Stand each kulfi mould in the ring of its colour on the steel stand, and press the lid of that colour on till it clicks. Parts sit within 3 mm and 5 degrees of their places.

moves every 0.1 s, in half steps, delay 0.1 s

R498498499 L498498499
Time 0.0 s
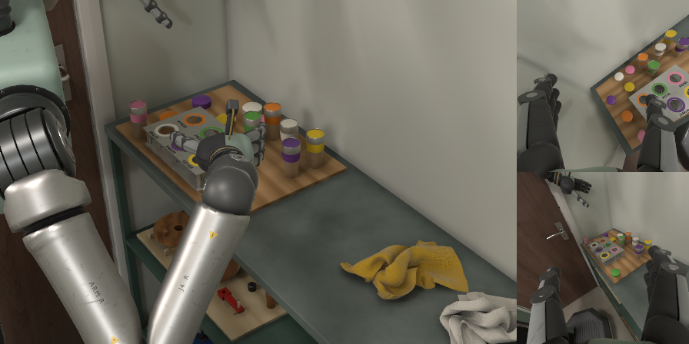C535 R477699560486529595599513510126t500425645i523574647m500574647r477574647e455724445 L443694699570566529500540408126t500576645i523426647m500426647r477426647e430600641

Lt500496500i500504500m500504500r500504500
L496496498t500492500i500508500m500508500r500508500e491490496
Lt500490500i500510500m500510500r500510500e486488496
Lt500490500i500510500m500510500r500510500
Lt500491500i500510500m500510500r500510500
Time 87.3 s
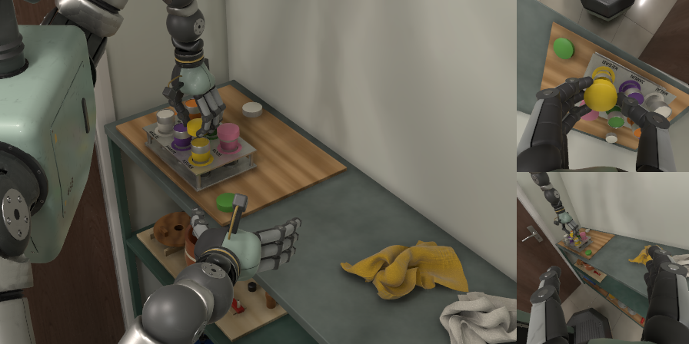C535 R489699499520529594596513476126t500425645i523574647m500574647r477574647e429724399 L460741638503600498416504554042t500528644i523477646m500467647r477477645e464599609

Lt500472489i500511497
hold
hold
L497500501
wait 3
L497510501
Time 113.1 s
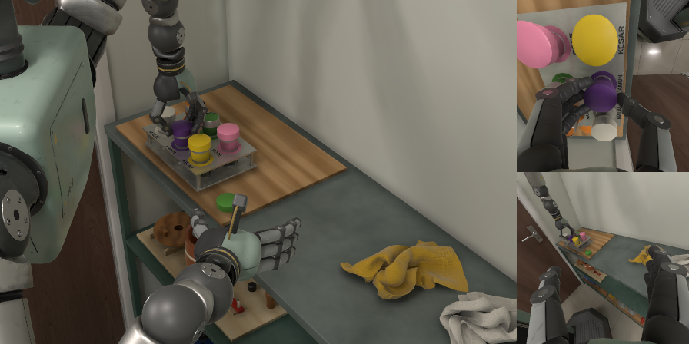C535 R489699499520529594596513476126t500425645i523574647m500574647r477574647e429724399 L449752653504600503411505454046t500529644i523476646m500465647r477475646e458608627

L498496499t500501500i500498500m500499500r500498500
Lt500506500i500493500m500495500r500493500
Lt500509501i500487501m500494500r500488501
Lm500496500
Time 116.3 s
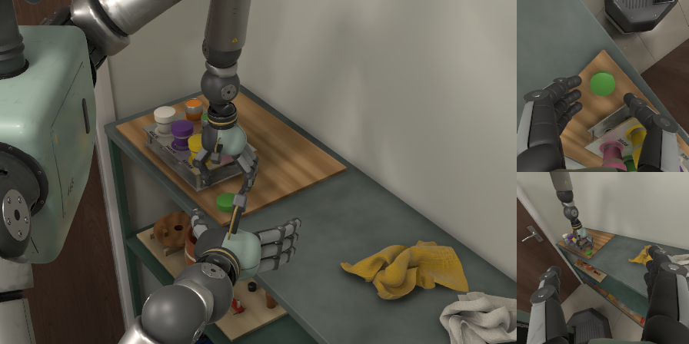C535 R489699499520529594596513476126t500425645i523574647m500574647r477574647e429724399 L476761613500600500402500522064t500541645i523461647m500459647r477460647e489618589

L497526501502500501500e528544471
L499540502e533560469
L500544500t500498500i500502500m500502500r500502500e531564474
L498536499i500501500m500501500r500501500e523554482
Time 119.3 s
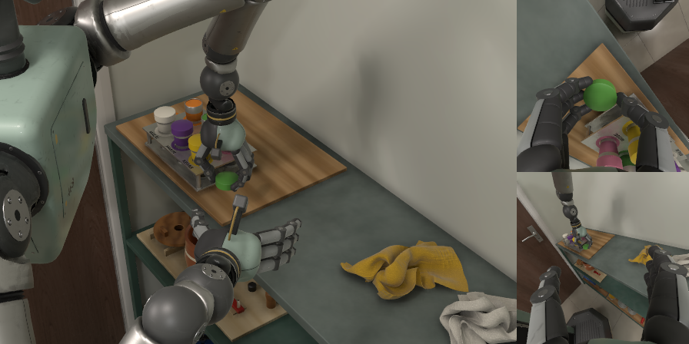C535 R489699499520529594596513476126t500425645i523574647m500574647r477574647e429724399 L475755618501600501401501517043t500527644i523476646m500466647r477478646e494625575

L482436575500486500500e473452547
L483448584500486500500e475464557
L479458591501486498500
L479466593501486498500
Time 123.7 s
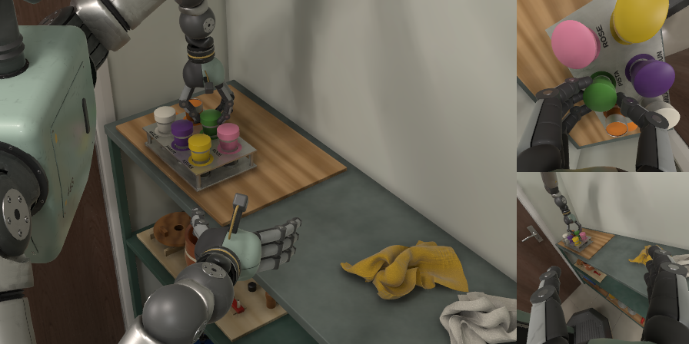C535 R489699499520529594596513476126t500425645i523574647m500574647r477574647e429724399 L464751664504600500401504487043t500526644i523476646m500466647r477478646e480624617

hold
L497498497t500480493i500510497m500513498r500510497
Lt500495499i500502500m500503500r500502500
L497496497t500501500i500499500m500499500r500499500
hold
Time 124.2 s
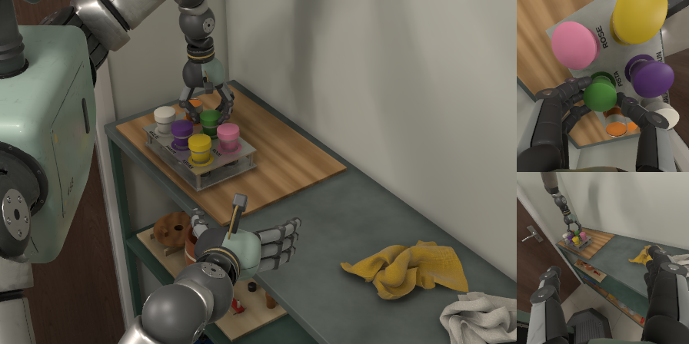C535 R489699500520529594596513476126t500425645i523574647m500574647r477574647e429724399 L464751664504600500401504487044t500527644i523476646m500465647r477477646e480624617

L499496497m500499500
L498494499t500500499i500499500r500499500
Lt500503500i500496500m500497500r500497500
Lt500508500i500490500m500493500r500489500
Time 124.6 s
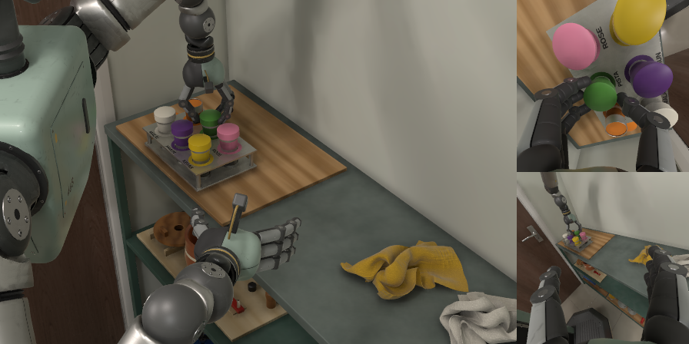C535 R489699500520529594596513476126t500425645i523574647m500574647r477574647e429724399 L464751664504600500401504487048t500529644i523474647m500464647r477475646e480624616

Lt500511500i500487500r500485500
Lt500508500i500492500m500496500r500490500
Lt500504500i500497500m500499500r500496500
L498496499m500501500
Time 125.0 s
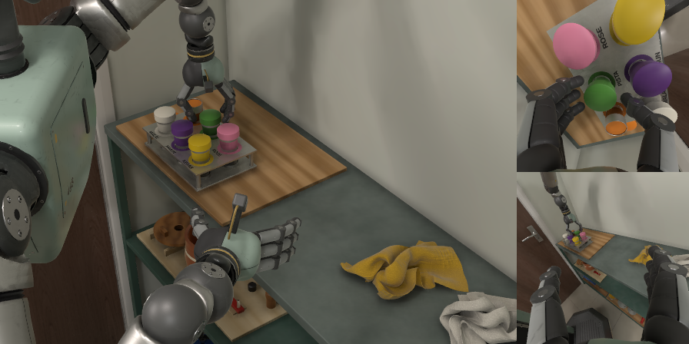C535 R489699499520529594596513476126t500425645i523574647m500574647r477574647e429724399 L464751664504600500401504487062t500537645i523463647m500458647r477463646e480624616

L498480499i500501500m500502500r500501500
L495462502t500501500i500499500r500499500
L478454521499496502500m500502500
L460456546501490503500m500502500
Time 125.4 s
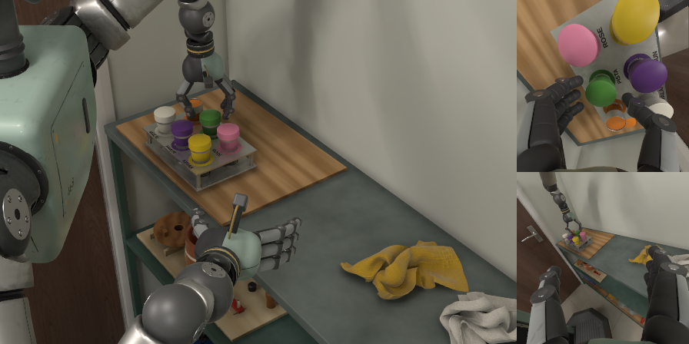C535 R489699500520530594596513476126t500425645i523574647m500574647r477574647e429724399 L464747665504600500401504487062t500538645i523463647m500459647r477463646e480621615

L445476565501490503500m500503500
L438498576499490502500
L437512579499490502500
L436518581501490503500
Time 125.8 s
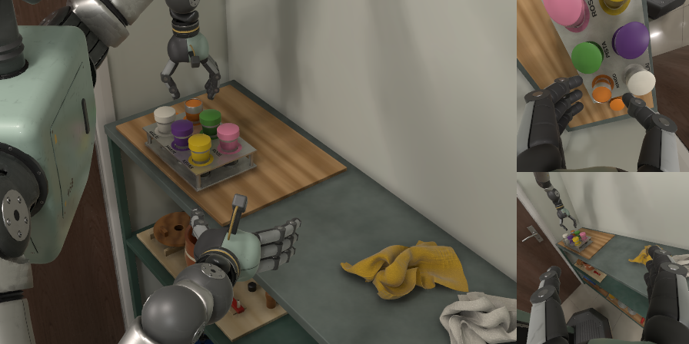C535 R489699499520529594596513476126t500425645i523574647m500574647r477574647e429724399 L452742679502600500402502479060t500539644i523462647m500462647r477462646e471622627

L436528575501490503500
L442538566501490503500
L457554549502492501500
L474564530502494501500
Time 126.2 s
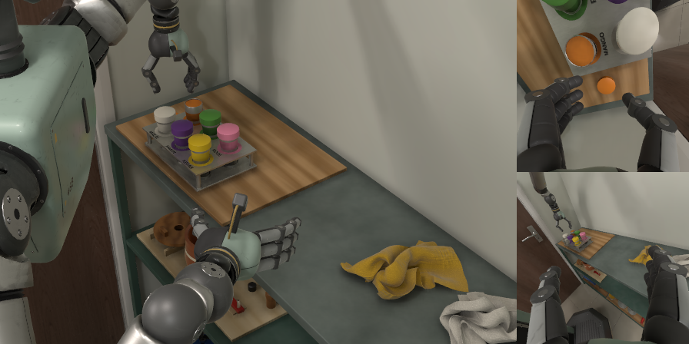C535 R489699500520529594596513476126t500425645i523574647m500574647r477574647e429724399 L440748694500600499404500473059t500539644i523462647m500462647r477462646e463629638

L488556512
L495540502
L499518497
hold
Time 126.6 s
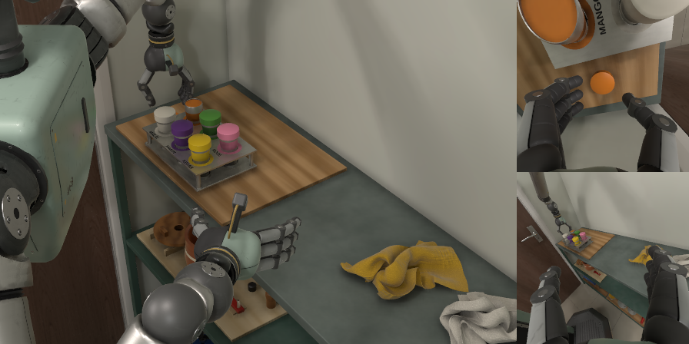C535 R489699500520530593596513476126t500425645i523574647m500574647r477574647e429724399 L437761698499600500405499470059t500539644i523462647m500462647r477462646e458638645

hold
hold
L498512499
L498526499
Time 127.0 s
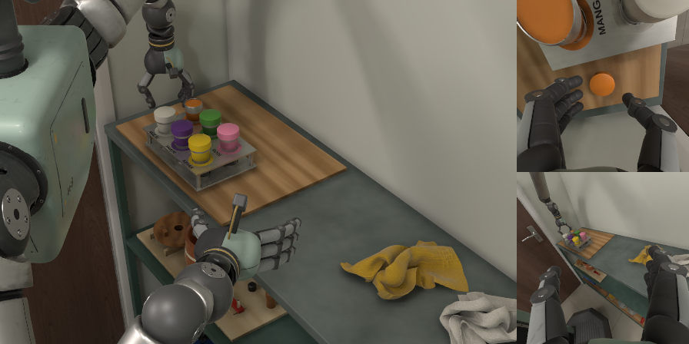C535 R489699499520529594596513476126t500425645i523574647m500574647r477574647e429724399 L437762698500600500405500470059t500539644i523462647m500462647r477462646e458638645

L498538499501498498500
L498542499t500498500i500502500m500502500r500502500
L496534498i500501500r500501500
L499522497t500493500i500504500m500504500r500504500
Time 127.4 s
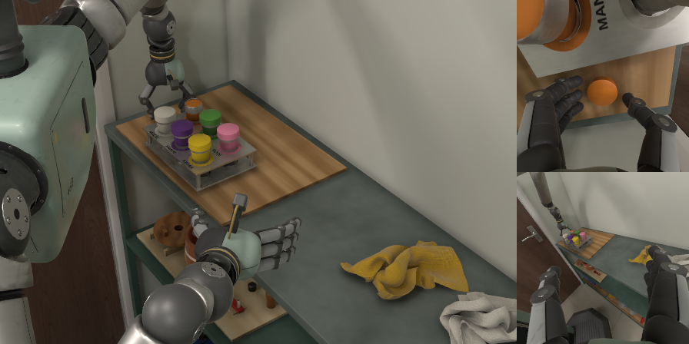C535 R489699500520530594596513476126t500425645i523574647m500574647r477574647e429724399 L437770698500600500405500469057t500538645i523463647m500463647r477463646e455643648

L499510497t500499500i500501500m500501500r500501500
Li500501500m500501500r500501500
hold
Lt500498500i500502500m500502500r500502500
Lt500494500i500505500m500506500r500505500
Lt500491500i500509500m500509500r500508500
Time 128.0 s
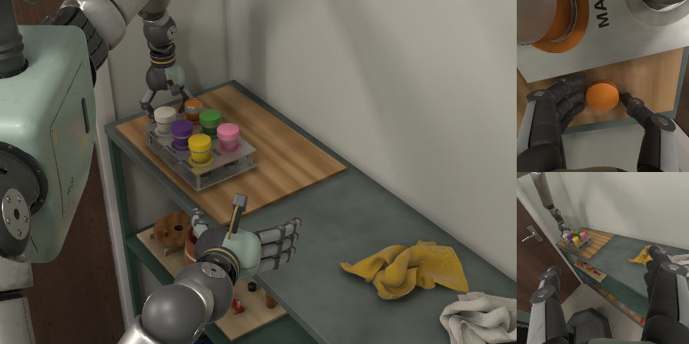C535 R489699500520529594596513476126t500425645i523574647m500574647r477574647e429724399 L437772698500600500405500469053t500536645i523465647m500465647r477465646e455644648

Lt500489500i500511500m500511500r500510500
Lt500496500i500502500m500503499r500501500
Lt500485496i500504498m500510497r500505499
Lt500475491i500509497m500517495r500509497
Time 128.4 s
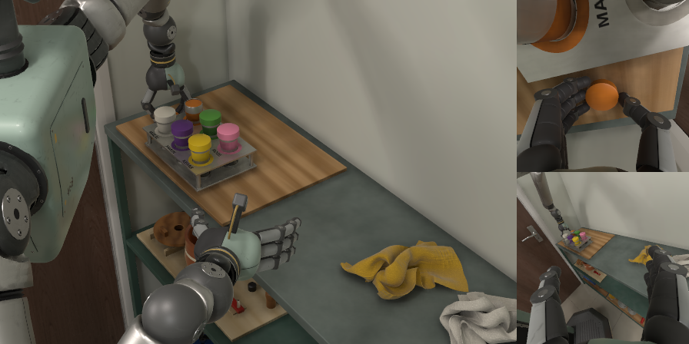C535 R489699500520529594596513476126t500425645i523574647m500574647r477574647e429724399 L437772698500600500405500469046t500531645i523473647m500468648r477472646e455644648

Lt500472489i500511497m500520495r500512497
Lt500472488i500513496m500527493r500513496
Li500513497
Lt500473489
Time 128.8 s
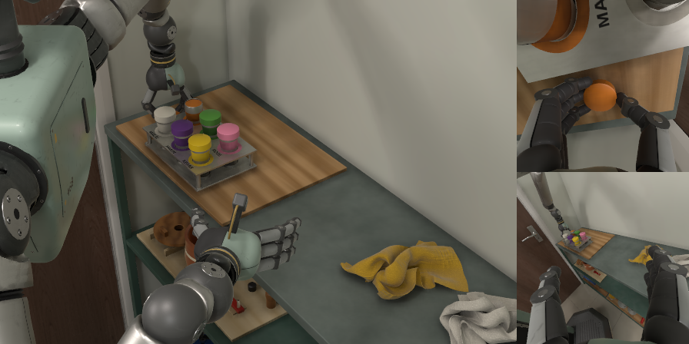C535 R489699500520529594596513476126t500425645i523574647m500574647r477574647e429724399 L437772698500600500405500469043t500527644i523476645m500466647r477476645e455644648

Li500512497r500512497
hold
L499494497
L499480497
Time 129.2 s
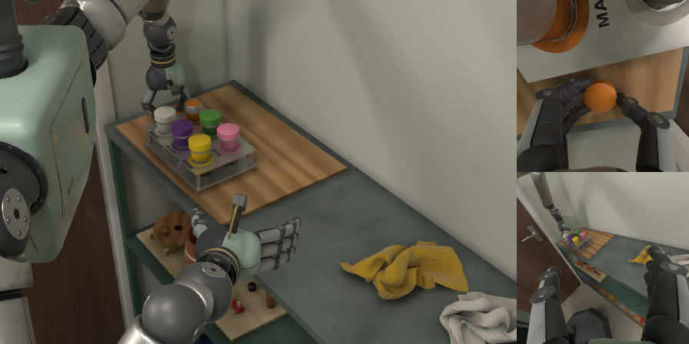C535 R489699500520529594596513476126t500425645i523574647m500574647r477574647e429724399 L437772698500600500405500469043t500527644i523477646m500467647r477476645e455644648

L499462497500502500500
L502438495
L504418491500504500500
L513408481501506498500
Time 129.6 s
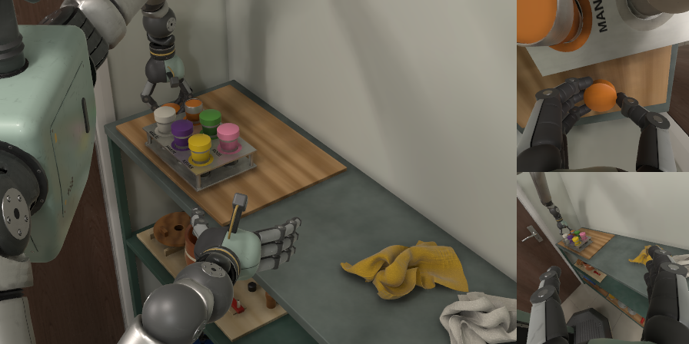C535 R489699500520530594596513476126t500425645i523574647m500574647r477574647e429724399 L437765698500600500405500470042t500527644i523477646m500467647r477476645e457640646

L522408470499508497500
L533418460499510497500
L541432451499512497500
L547454444501514498500
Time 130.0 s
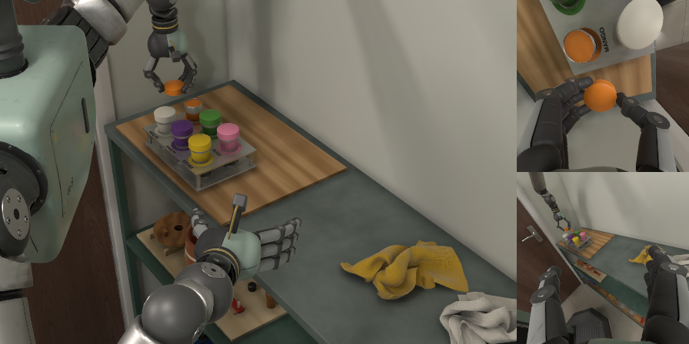C535 R489699499520529594596513476126t500425645i523574647m500574647r477574647e429724399 L443744691502600501403502477042t500527644i523477646m500467647r477476645e466624633

L549474443501514498500
L537494455499512497500
L522506470499510497500
L506508487
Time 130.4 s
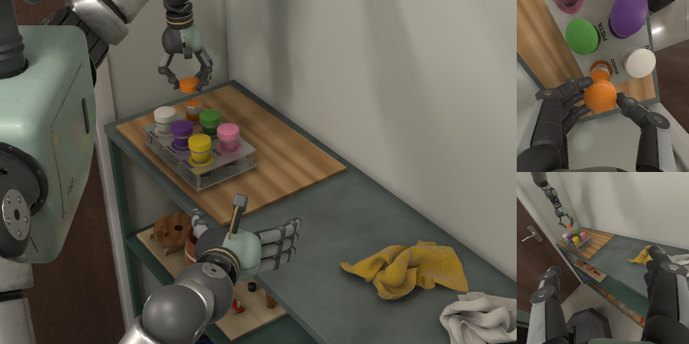C535 R489699499520529594596513476126t500425645i523574647m500574647r477574647e429724399 L453739681504600501401504486042t500527644i523477646m500467647r477476645e471620625

L500502496
L498498499
hold
L498500499
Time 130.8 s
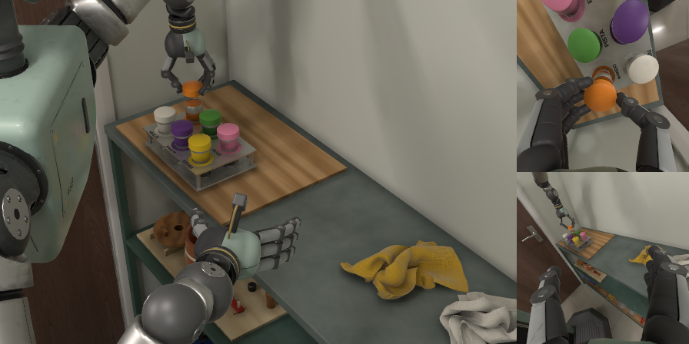C535 R489699500520530594596513476126t500425645i523574647m500574647r477574647e429724399 L454741680504600501401504488042t500527644i523477646m500467647r477476645e472620625

L496508500497500501500
L496518500495500502500
L496524500495500502500
L496526500
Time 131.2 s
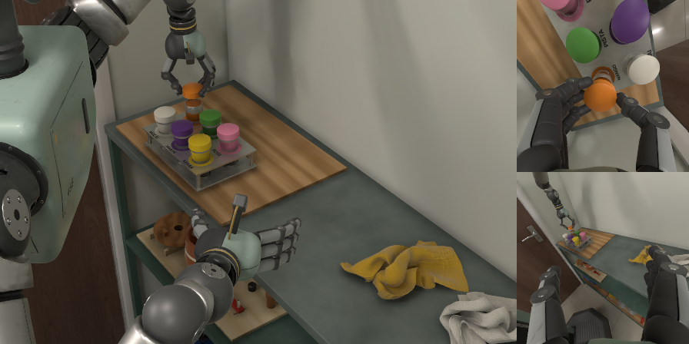C535 R489699499520529594596513476126t500425645i523574647m500574647r477574647e429724399 L453743680503600499401503488042t500527644i523477646m500467647r477476645e471622626

L498522499
L499516497500500500500
L499512497
L497510497
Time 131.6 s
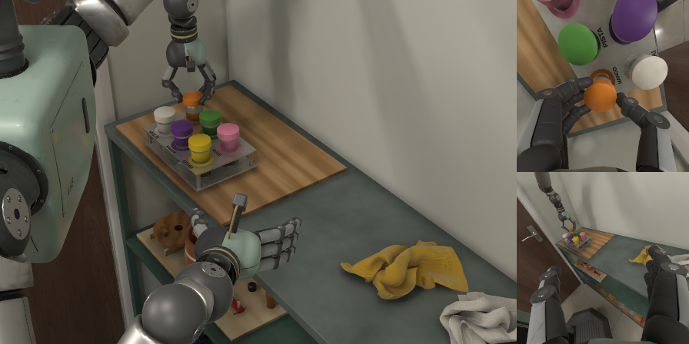C535 R489699500520530594596513476126t500425645i523574647m500574647r477574647e429724399 L453748680503600497401502488042t500527644i523477646m500467647r477476645e471625629

hold
L498500499
hold
hold
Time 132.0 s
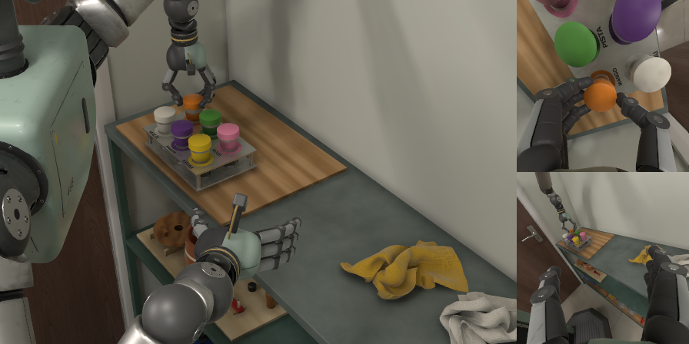C535 R489699500520530594596513476126t500425645i523574647m500574647r477574647e429724399 L453750680503600497401502488042t500527644i523477646m500467647r477476645e471626630

hold
L499502497
L497506497
L496510498
L496510498
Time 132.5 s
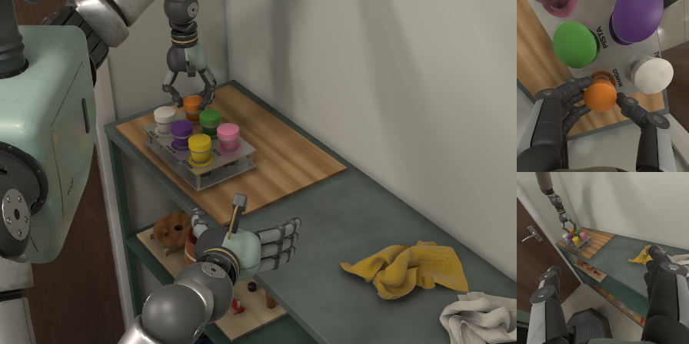C535 R489699500520529594596513476126t500425645i523574647m500574647r477574647e429724399 L453751680503600497401502488042t500527644i523477646m500467647r477476645e471627630

L496510498
L496516498
L496520498497500501500
L496522498t500472489m500523495
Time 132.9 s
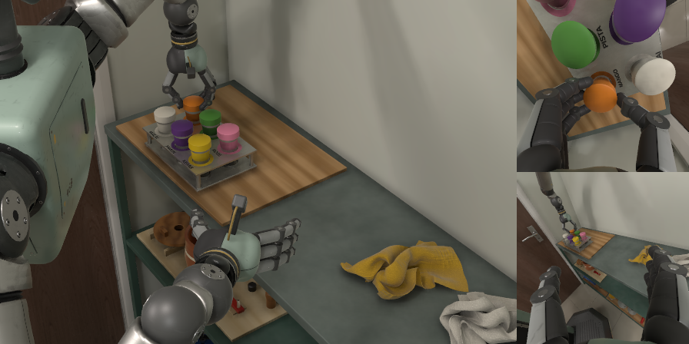C535 R489699499520529594596513476126t500425645i523574647m500574647r477574647e429724399 L453751680503600497401503488042t500526644i523477645m500467647r477477645e471628631

L497500501500500500500
hold
hold
hold
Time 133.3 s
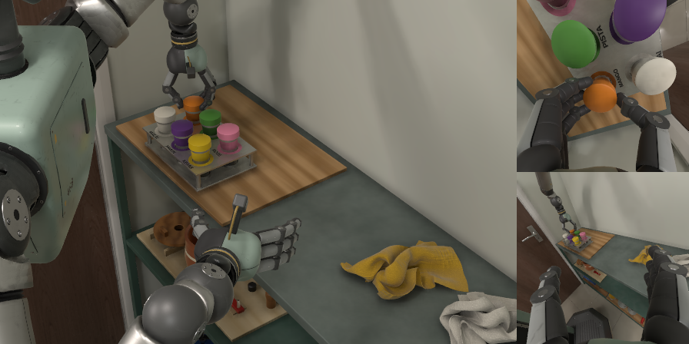C535 R489699500520529594596513476126t500425645i523574647m500574647r477574647e429724399 L453751680503600497401503488042t500526644i523477646m500466647r477476645e471628630

hold
hold
L496500498497498501500t500485496i500506499m500512498r500506499
L496498498t500499500i500501500m500501500r500501500
Lt500501500i500499500m500499500r500499500
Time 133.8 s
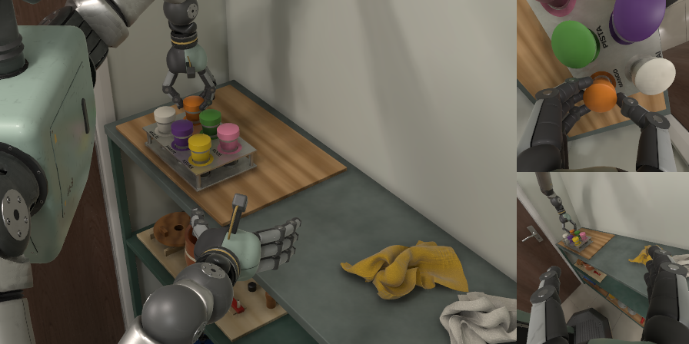C535 R489699499520529594596513476126t500425645i523574647m500574647r477574647e429724399 L453751680503600496401502487043t500527644i523476646m500466647r477476646e471627631

L496496498
Lt500500499i500499500m500499500r500499500
L499496497i500499500m500499500r500499500
Lt500504500i500494500m500495500r500494500
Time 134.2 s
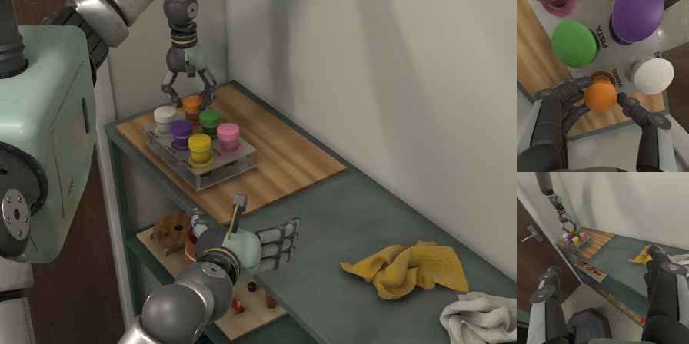C535 R489699500520530594596513476126t500425645i523574647m500574647r477574647e429724399 L453751680503600496401502487048t500529644i523475646m500464647r477474646e471627630

Lt500509500i500488500m500493499r500488500
L496496498t500509501i500488500m500496499r500488500
Lt500506501i500493501m500499500r500494501
Li500498501m500502500
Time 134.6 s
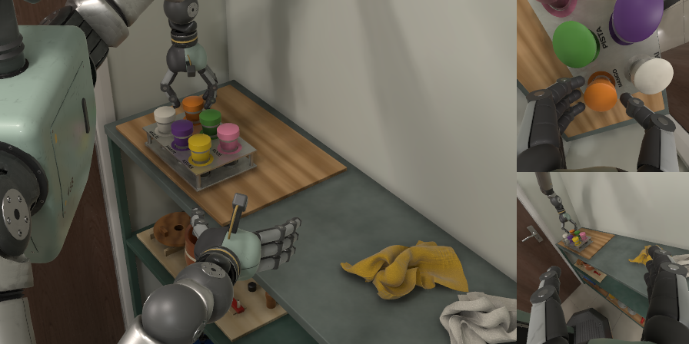C535 R489699500520529594596513476126t500425645i523574647m500574647r477574647e429724399 L453751680503600496401502487060t500537644i523463646m500459647r477463646e471627630

Lm500503500
L498486499i500501500m500503500
L498466499m500503500
L494444484t500504500i500496500m500498500r500496500
L486426463t500508500i500493500m500494500r500493500
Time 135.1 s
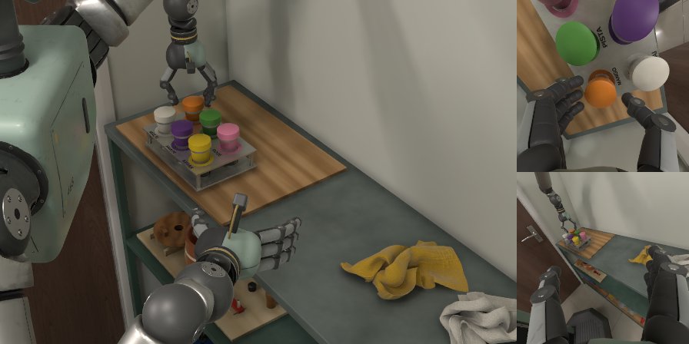C535 R489699500520530594596513476126t500425645i523574647m500574647r477574647e429724399 L453746680503600496401502487058t500538645i523463647m500462647r477463647e471623628

L477424442t500511500i500490500m500490500r500490500
L470436424i500492500r500492500
L469454425
L478470446
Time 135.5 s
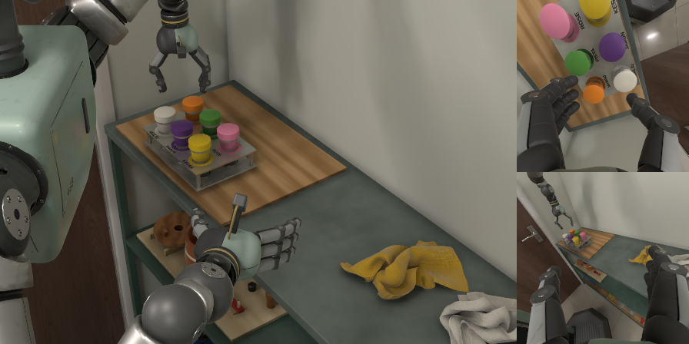C535 R489699499520529594596513476126t500425645i523574647m500574647r477574647e429724399 L449733669503600497401503487075t500547645i523455647m500454647r477455647e473614618

L486484468
L492494488
hold
hold
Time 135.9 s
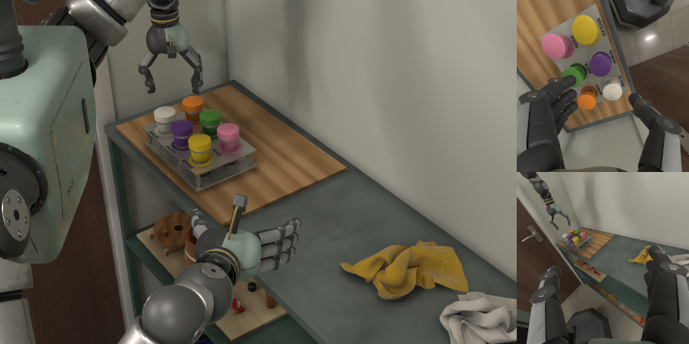C535 R489699499520529594596513476126t500425645i523574647m500574647r477574647e429724399 L446729661503600497401503487079t500549645i523453647m500453647r477453647e474611612

hold
hold
hold
hold
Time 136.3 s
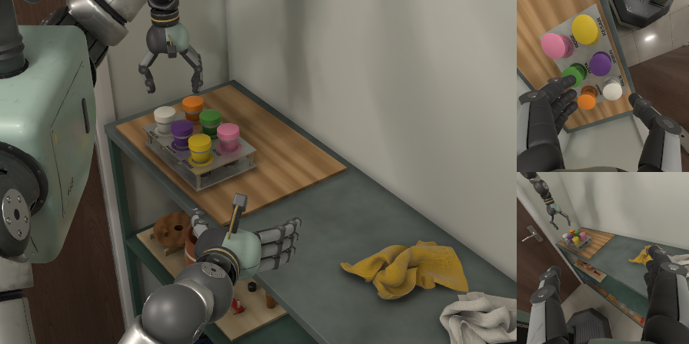C535 R489699499520529594596513476126t500425645i523574647m500574647r477574647e429724399 L446729661503600496401502487079t500549645i523453647m500453647r477453647e474611612

hold
L498498499
hold
hold
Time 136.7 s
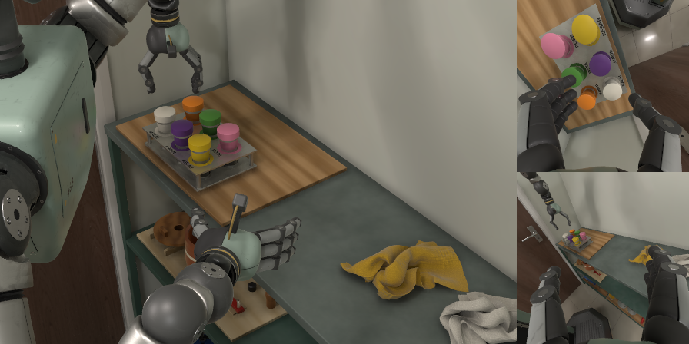C535 R489699499520529594596513476126t500425645i523574647m500574647r477574647e429724399 L446729661503600496401502487079t500549645i523453647m500453647r477453647e474611612

done
